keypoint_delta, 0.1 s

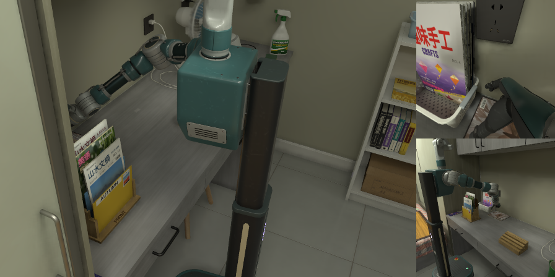R -533 968 1248, -23 84 -49, -93 -5 35, 96, tips 15 -12 123, 24 105 125, 7 106 125, -10 40 66, -21 39 59. Base. Camera 1808, 3 58 81, 100 -6 0

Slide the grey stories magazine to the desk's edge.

R499509496t500500500i500502500m500499500r500500500l500500500 B500500500
